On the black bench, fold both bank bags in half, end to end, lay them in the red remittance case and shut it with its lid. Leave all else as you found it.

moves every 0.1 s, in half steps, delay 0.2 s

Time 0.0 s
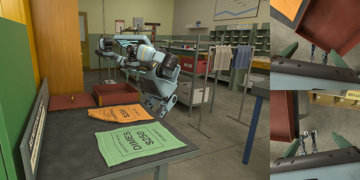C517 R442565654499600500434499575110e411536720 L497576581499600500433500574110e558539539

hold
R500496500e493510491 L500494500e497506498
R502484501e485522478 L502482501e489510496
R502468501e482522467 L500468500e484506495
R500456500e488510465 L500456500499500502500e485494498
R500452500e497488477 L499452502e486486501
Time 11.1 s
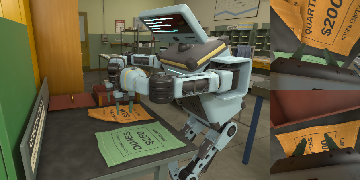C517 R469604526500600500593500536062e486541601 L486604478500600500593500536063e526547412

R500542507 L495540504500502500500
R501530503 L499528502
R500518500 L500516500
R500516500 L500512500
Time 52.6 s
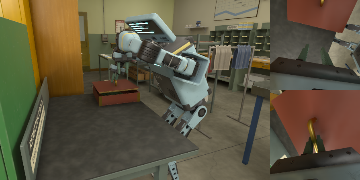C517 R461585581468594488588534533014e462536663 L482555533500600500594500535040e518516466

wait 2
R502496501
R504502500
R506510501
R504520500
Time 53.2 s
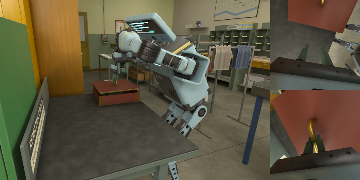C517 R461585581468594488588534533014e462536663 L482556533500600500594500535040e518516466

R502526501
R502530501
R502528501
R501520503502500501500
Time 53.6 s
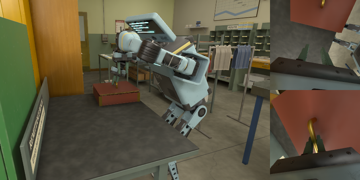C517 R462590580468594488588534533014e462540662 L482556533500600500594500535040e518516466

R502518501
R503514502
R503510502501500498500
hold
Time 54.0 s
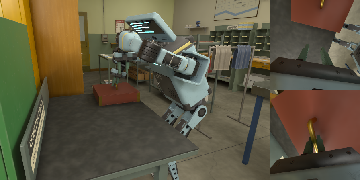C517 R462592580467594488588535533014e462540662 L482556533499600500594500535040e518516466

R503508502
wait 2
R503508502501500498532
R505504503
R505500503
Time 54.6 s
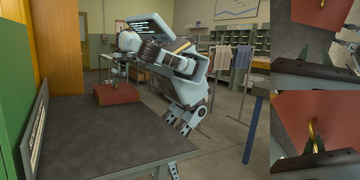C517 R462592580467594488588535533014e462540662 L482556533500600500594500535040e518516466

R503490502
R510474503
R516454505501500498531
R518434506502500492500
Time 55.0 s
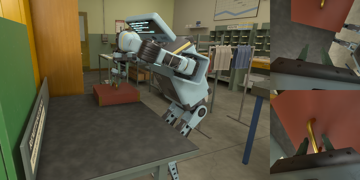C517 R463591581468594488588534533046e462539662 L482556533500600500594500535040e518516466

R516424505505500484500
R510428503508500475500
R504438500510500471500
R501446498511500469500e497472482
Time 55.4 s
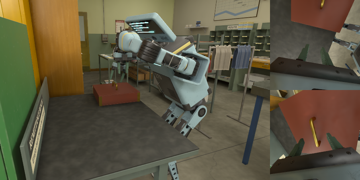C517 R466577582475596491590527534077e462532662 L482555533500600500594500535040e518516466

R500452500512500472500e496474479
R500462500508500479500e497482485
R500474500505500484500
R500488500
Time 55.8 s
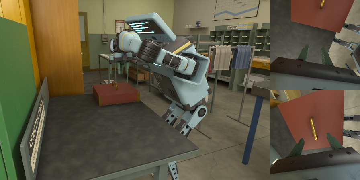C517 R466565582496600499594504535077e461527658 L482555533500600500594500535040e518516466

hold
hold
hold
hold
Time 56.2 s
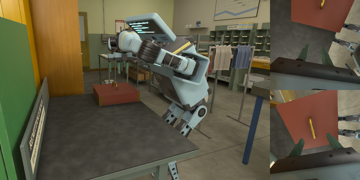C517 R466563582501600500594499535077e461526657 L482556533500600500594500535040e518516466

hold
R501502503
hold
R500500500
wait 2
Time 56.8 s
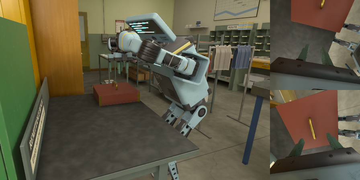C517 R466563582501600500594499535077e461526657 L482556533500600500594500535040e518516466

hold
hold
hold
hold
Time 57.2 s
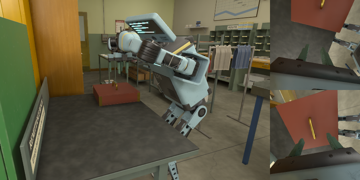C517 R466563582501600500594499535077e461526657 L482556533500600500594500535040e518516466

hold
hold
hold
hold
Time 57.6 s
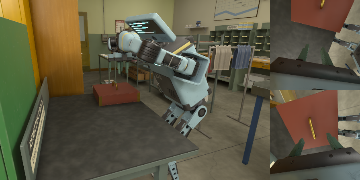C517 R466563582501600500594499535077e461526657 L482556533500600500594500535040e518516466

done
